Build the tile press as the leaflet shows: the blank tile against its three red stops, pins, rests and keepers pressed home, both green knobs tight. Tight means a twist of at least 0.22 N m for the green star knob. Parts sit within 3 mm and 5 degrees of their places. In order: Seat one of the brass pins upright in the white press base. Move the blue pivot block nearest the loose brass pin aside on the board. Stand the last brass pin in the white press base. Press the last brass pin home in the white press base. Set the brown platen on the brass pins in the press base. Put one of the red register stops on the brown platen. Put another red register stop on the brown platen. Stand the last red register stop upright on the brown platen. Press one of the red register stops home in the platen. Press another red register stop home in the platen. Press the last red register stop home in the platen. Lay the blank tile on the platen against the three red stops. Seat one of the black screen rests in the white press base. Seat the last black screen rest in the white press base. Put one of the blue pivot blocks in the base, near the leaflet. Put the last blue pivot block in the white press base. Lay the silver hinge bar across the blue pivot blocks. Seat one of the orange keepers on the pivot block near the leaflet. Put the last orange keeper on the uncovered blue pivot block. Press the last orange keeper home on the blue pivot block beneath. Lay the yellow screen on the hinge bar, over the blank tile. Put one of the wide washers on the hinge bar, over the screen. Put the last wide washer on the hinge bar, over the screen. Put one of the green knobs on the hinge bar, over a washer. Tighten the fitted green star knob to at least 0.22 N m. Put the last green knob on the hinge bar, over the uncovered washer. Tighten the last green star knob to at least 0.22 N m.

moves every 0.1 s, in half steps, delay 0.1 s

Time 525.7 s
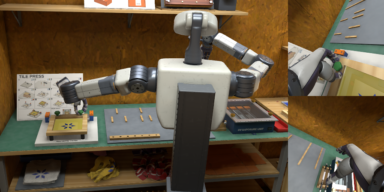C521 R587607699500600500504500600096t515488623i521606624m504606625r487607622l472604602e653590634 L405685682499600499452499412042t515482625i524425626m506425625r490460558l478459553e416619589

L503498501502426499500l501502505
L503500501502432499500r500500502
L501502502502434499500r500500502
L500500500502434499500r500500502l500500502
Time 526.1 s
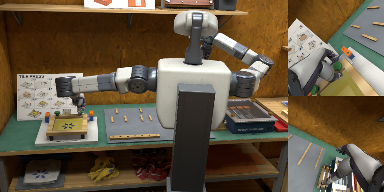C521 R588607699500600500504500600096t515488623i521606624m504606625r487607622l472604602e653590634 L405684682499600499500499400042t515482624i524425626m506425625r490460563l479461558e412610581

L500500500500434500500r500500502
L500498500500432500500r500500502
L499500503500420500500
L499500503500404500500
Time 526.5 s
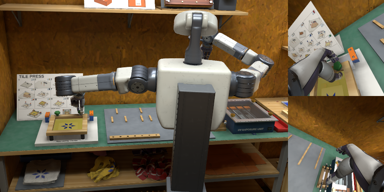C521 R587607699500600500504500600096t515488623i521606624m504606625r487607622l472604602e653590634 L406684681500600499542499409042t515482624i524425626m506425625r490460566l478461560e412608581

L499500503501386502500
L498498501501380502500m501500500
L498498501500378500500
L500500500500378500500
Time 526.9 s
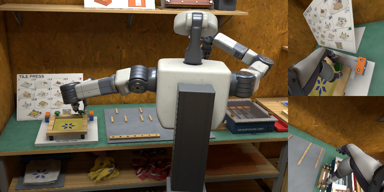C521 R587607699500600500504500600096t515488623i521606624m504606625r487607622l472604602e653590634 L405684682500600501592500461042t515482624i524425626m506425625r490460566l478461560e416619588

L501502502498378501500
L503502501497378499500
L504502500497394499500t500494500i499506500m500505500
L504502500497424499500
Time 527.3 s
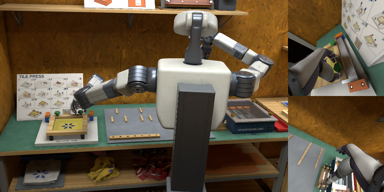C521 R587607699500600500504500600096t515488623i521606624m504606625r487607622l472604602e653590634 L405684682500600501592500539042t515482624i524425626m507425625r490460566l478461560e429632606

L504502498497456499500i500506500m500505500
Lt500495500i500506500m500505500
L501500497500494500500t501500500i500503500m500505500
Lt501496499m500502499
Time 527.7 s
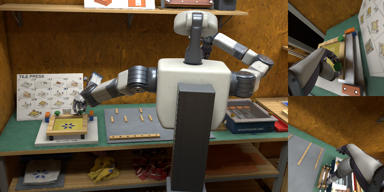C521 R587607699500600500504500600096t515488623i521606624m504606625r487607622l472604602e653590634 L405684682500600500578500563031t515477625i524431626m507431625r490460566l478461560e437632616

Lt501486497i499506498m499505498r500499498l501500498
L501500502500502500500t502477494i499510497m499508497r500500497
L500500500500512500500t502475492i498512496m499510496l501500497
L500500500500528500500t502475492i498513496m500511496r500500497
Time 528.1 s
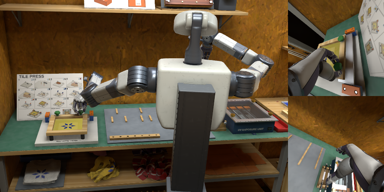C521 R587607699500600500504500600096t515488623i521606624m504606625r487607622l472604602e653590634 L405684682500600500578500562028t515475624i524432625m506431625r490460564l479461558e437633616

L497500499500562500500t502476493r500500497l501500497e455494445
L497498499500594500500t501476493r500500497
L499500498500614500500r500500497l500500498
L499500498500622500500r500499497l500500498
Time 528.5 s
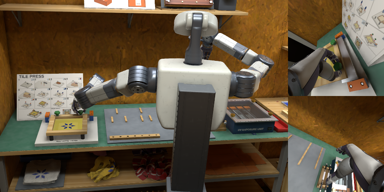C521 R588607699500600500504500600096t515488623i521606624m504606625r487607622l472604602e653591634 L405684682500600500598500522028t515475624i524432625m506432625r490460561l479461555e430632607

L499500498499622498500
L499500498499620498500r500499498l500499498e442420415
L500500500500620500500
L502500499502618499500
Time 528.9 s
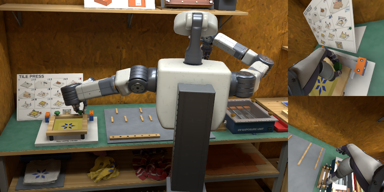C521 R587607699500600500504500600096t515488623i521606624m504606625r487607622l472604602e653590634 L405684682500600499583499445028t515475624i524432625m506432625r490459558l479460553e417621589

L502500499502602499500r500499499l500499499
L499500498502584499500
L500500500502572499500
L500500500500568500500r499499499l500499499
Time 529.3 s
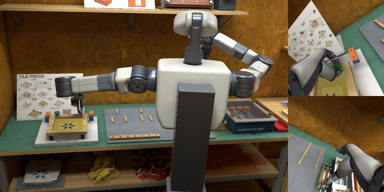C521 R587607699500600500504500600096t515488623i521606624m504606625r487607622l472604602e653590634 L406684682500600499534500406028t515475624i524432625m506431625r490458557l478459552e412609581

L498500501500568500500
L497500499502564499500
L498500501502564499500
L498500501500574500500
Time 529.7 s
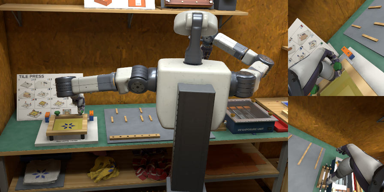C521 R588607699500600500504500600096t515488623i521606624m504606625r487607622l472604602e653590634 L405684682500600500491500400028t515475624i524432625m506431625r490458556l478458551e412610581

L498498501500584500500
L498500501500586500500t500484496i499509498m500508498
L500500500502572499500t500496500i500502500m500502500
L501500502500548500500t500502500i500498500m500498500
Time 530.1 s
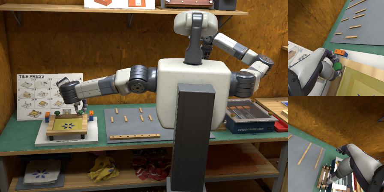C521 R587607699500600500504500600096t515488623i521606624m504606625r487607622l472604602e653590634 L405684682500600500442500419028t515475624i524432625m506431625r490458556l478458551e416619588

L500500500500512500500t500503500i500496500m500496500
L500500500498478501500t500506500i500494500m500494500r500500501l500500501
L499500498498442501500t499505500r500500503l500502504
L499500498498418501500t499503500r500501504l500501503
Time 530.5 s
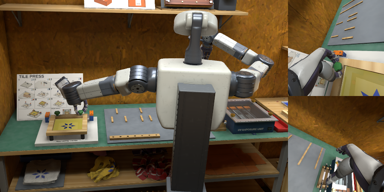C521 R587607699500600500504500600096t515488623i521606624m504606625r487607622l472604602e653590634 L405684682500600500439500421038t515480625i524427626m506426625r490458556l478458551e418621592

L501500497500416500500i499499500r500502507l501502505
L503498501503426501500r500500504l500500503
L503500501502432499500r500500504l500500503
L501500502502434499500r500500502l501500502
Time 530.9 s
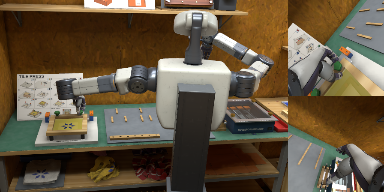C521 R587607699500600500504500600096t515488623i521606624m504606625r487607622l472604602e653590634 L405684682499600499487499401042t515482625i523425626m506425625r490459563l478460557e413613582

L501500502502434499500r500501503
L501500502500434500500l501500501
L500500500500432500500l500500501
L498500501500424500500l500501501
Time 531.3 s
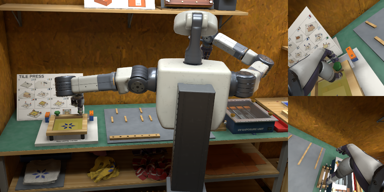C521 R587607699500600500504500600096t515488623i521606624m504606625r487607622l472604602e653590634 L406685682500600499530499405042t515482625i523425626m506425625r490460566l479460558e412609580

L498500501500404500500
L499500503500388500500
L499498503501380502500
L498498501501380502500e550576578
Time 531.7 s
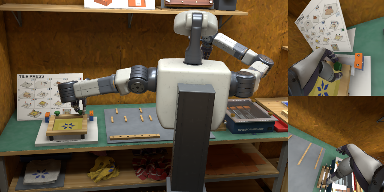C521 R587607699500600500504500600096t515488623i521606624m504606625r487607622l472604602e653590634 L405684682501600500582499442042t515482625i523425626m506425625r490460566l478461559e415617585

L500500500500378500500
L500500500498378501500
L503502501497378499500
L504502500497394499500t500494500i500505500m500505500
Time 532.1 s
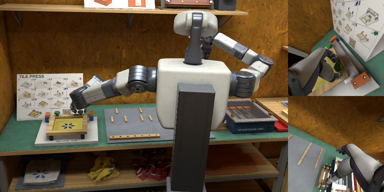C521 R587607699500600500504500600096t515488623i521606624m504606625r487607622l472604602e653590634 L405684682500600501598500519042t515482625i523425626m506425625r490460566l478461559e425630600

L506502499497420499500
L504500498497452499500t500494500i500505500m500505500
Lt500495500i500506500m500505500
L499500498500494500500t501500500i500501500m500505500
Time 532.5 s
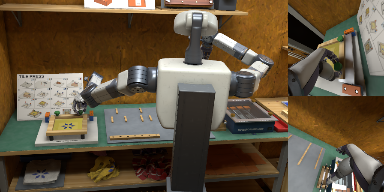C521 R588607699500600500504500600096t515488623i521606624m504606625r487607622l472604602e653590634 L405684682500600500578500562032t515477625i523430626m506429626r490460566l478461559e436633615

Lt501495499i500503499m500502499
Lt502485496i499506498m500505497r500500498l501499498
Lt502476493i499510497m499509496r500500497
Lt503475492i499511497m499510496l501499497e496494500
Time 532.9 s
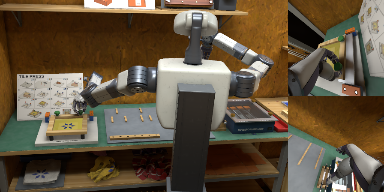C521 R587607699500600500504500600096t515488623i521606624m504606625r487607622l472604602e653590634 L405684682500600500578500563029t515476624i524431625m506431625r490460565l479461558e437633616

L500500500500508500500t503475492i499512497m499511496r500500497
L500500500500522500500r500500497l500500498
L497500499500556500500t502476493l500500498
L497500499500590500500i498513497r500500497l500500498
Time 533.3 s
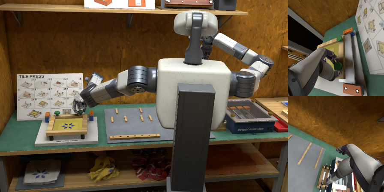C521 R588607699500600500504500600096t515488623i521606624m504606625r487607622l472604602e653590634 L406684682500600500583500555028t515474624i524431625m505431625r490460562l479460555e435632614

L497500499500612500500
L499500498500620500500r500499497l500499498e426454399
L500500500500622500500
L500500500499620498500
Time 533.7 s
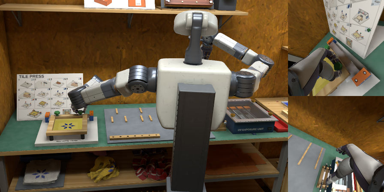C521 R587607699500600500504500600096t515488623i521606624m504606625r487607622l472604602e653590634 L405684682499600500599501486028t515475624i524432625m505432625r490459559l478459553e424629598

L502500499499622498500r500499498l500499498
L502500499501622497500
L502500499502606499500e473428462
L502500499502588499500r500498499
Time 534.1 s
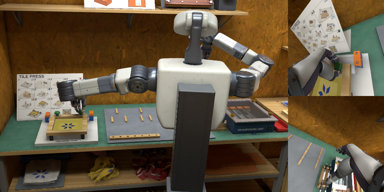C521 R587607699500600500504500600096t515488623i521606624m504606625r487607622l472604602e653590634 L405684682500600499559499419028t515475624i524431626m505432625r490458556l478458551e414615583

L500500500502572499500
L500500500501568497500
L500500500500566500500
L500500500500566500500
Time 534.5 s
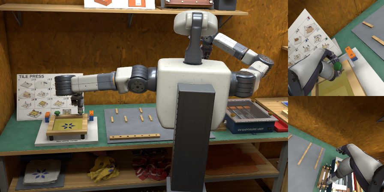C521 R587607699500600500504500600096t515488623i521606624m504606625r487607622l472604602e653590634 L405684682500600499514499401028t515474624i524431626m505431625r490457556l478458551e412608580

L500500500500566500500
L500500500500572500500
L498500501500582500500
L500500500502586499500t501482495i499510497m501508497
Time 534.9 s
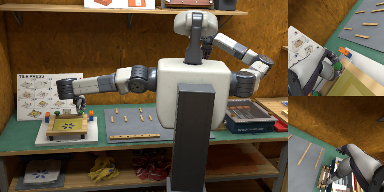C521 R587607699500600500504500600096t515488623i521606624m504606625r487607622l472604602e653590634 L405684682500600499469499405028t515475624i524431626m505432625r490457556l478458551e413612583

L501500502502576499500t500494499i500503499m500503499
L503500501500554500500t500501500i500499500m500499500
L503500501500520500500t500503500i500497500m499497500
L502500499498486501500t500504500i500495500m500495500
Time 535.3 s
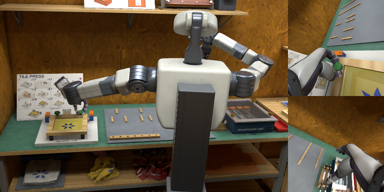C521 R587607699500600500504500600096t515488623i521606624m504606625r487607622l472604602e653590634 L405684682500600500432500427031t515477625i524430625m505431625r490457556l478458551e419621594

L497500499499448503500t500505500i500494500m500493500r500502504l501502504
L497502499499422503500t500505500m501496500l500501503
L499500498500414500500t500502500i500498500r500502507l501502506
L502500499502422499500r500500504l500501503
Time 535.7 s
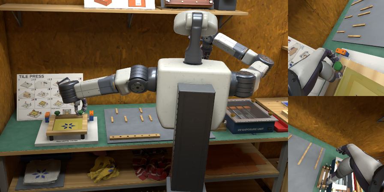C521 R587607699500600500504500600096t515488623i521606624m504606625r487607622l472604602e653590634 L405685682499600499462499408043t515482625i524425625m506424625r490459559l478460554e415618587

L503498501502430499500r500500504l500500503
L503500501502434499500l500500502
L503500501500434500500r500500502
L500500500500434500500r500500502
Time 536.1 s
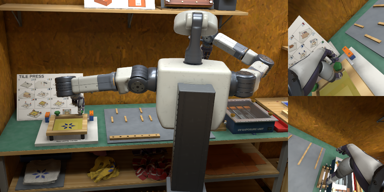C521 R588607699500600500504500600096t515488623i521606624m504606625r487607622l472604602e653590634 L405685682500600499507499400042t515482625i524424625m506424625r490459564l478460558e412609581

L500498500500434500500l500500501
L498500501500426500500r500501501
L499500503500408500500
L499500503501390502500
